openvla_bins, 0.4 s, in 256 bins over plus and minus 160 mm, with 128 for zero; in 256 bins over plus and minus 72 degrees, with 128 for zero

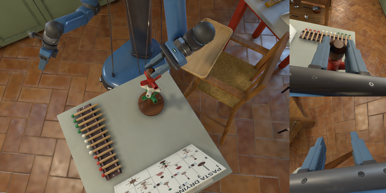R -520 -166 1141, -49 62 61, 2 -69 72, 48. L 25 -94 807, -80 56 20, -48 -81 34, 31. Base. Camera 1859, -3 -38 -93

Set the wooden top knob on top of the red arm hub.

128 128 128 128 128 128 130 128 129 132 128 128 128 68 128 128 128
